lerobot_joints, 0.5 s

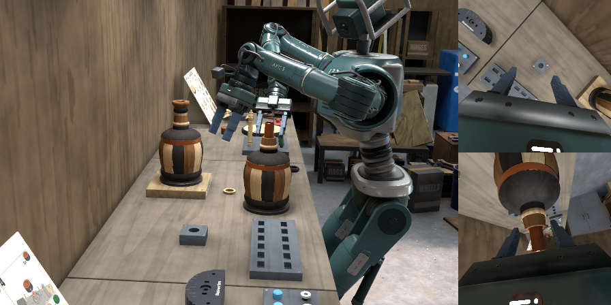R joints 117 26 -115 134 -114 25 46, 306 68 242, 12 70 -70, -99 17 0, 63. L joints 123 76 -104 119 82 -94 -109, 433 379 313, 36 21 -91, 51 -86 0, 71. Torso joints 413. Base. Camera 314 1689 634, 7 -96 -27, -100 -8 2
{"right_j1.pos": 117.4, "right_j2.pos": 26.5, "right_j3.pos": -115.3, "right_j4.pos": 134.0, "right_j5.pos": -114.1, "right_j6.pos": 24.8, "right_j7.pos": 45.7, "right_grip.pos": 57, "left_j1.pos": 122.9, "left_j2.pos": 75.7, "left_j3.pos": -104.0, "left_j4.pos": 119.1, "left_j5.pos": 81.8, "left_j6.pos": -94.2, "left_j7.pos": -108.6, "left_grip.pos": 65, "t1.pos": 412.8, "forward.pos": 0.0, "left.pos": 0.0, "turn_left.pos": 0.0}

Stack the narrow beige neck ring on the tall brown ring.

{"right_j1.pos": 125.0, "right_j2.pos": 32.0, "right_j3.pos": -126.3, "right_j4.pos": 127.6, "right_j5.pos": -87.6, "right_j6.pos": 23.7, "right_j7.pos": 19.2, "right_grip.pos": 60, "left_j1.pos": 122.9, "left_j2.pos": 75.7, "left_j3.pos": -104.0, "left_j4.pos": 119.1, "left_j5.pos": 81.8, "left_j6.pos": -94.2, "left_j7.pos": -108.6, "left_grip.pos": 65, "t1.pos": 412.9, "forward.pos": -0.3, "left.pos": 0.1, "turn_left.pos": 0.0}
